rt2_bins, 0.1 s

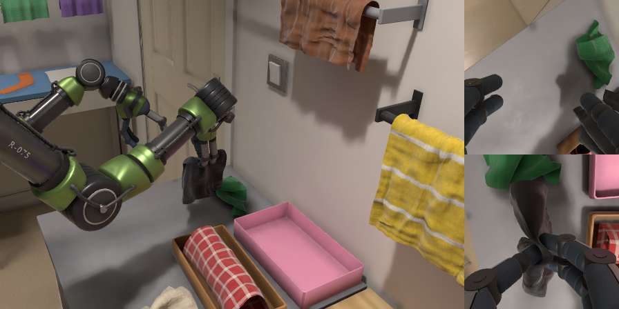R 616 43 207, 12 17 -98, 1 -99 -17, 0, tips 0 -7 145, 12 5 146, -12 5 147. L 540 227 206, 35 -1 -94, 72 -64 27, 80, tips 0 49 145, 12 -48 147, -12 -48 147. Base. Camera 135 -907 796, 45 76 -47, 86 -50 2

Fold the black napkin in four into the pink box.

0 130 127 127 128 128 128 255 128 128 128 128 128 128 128 128 128 130 127 127 128 128 128 93 128 128 128 128 128 128 128 128 128 144 126 128
